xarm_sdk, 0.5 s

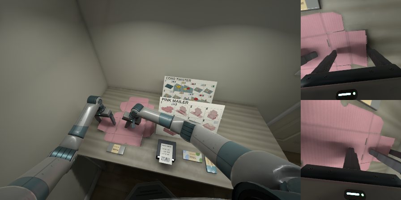R 594 147 15, 10 44 -89, 20 87 45, 0. L 630 297 28, -1 -3 -100, 23 97 -3, 110. Base. Camera 129 -8 807, 68 -6 -73, -9 -100 0
right.set_servo_cartesian([593.7, 146.7, 15.3, 153.4, 0.1, 166.8])
right.set_gripper_position(0)
left.set_servo_cartesian([630.0, 297.0, 28.2, -178.1, 0.1, 166.5])
left.set_gripper_position(730)
base.move(0.0, 0.0, 0.0)

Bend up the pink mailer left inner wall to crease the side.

right.set_servo_cartesian([593.3, 146.4, -4.9, 154.2, 0.2, 166.7])
left.set_servo_cartesian([632.2, 298.0, 39.5, -178.2, 0.0, 166.5])
left.set_gripper_position(422)
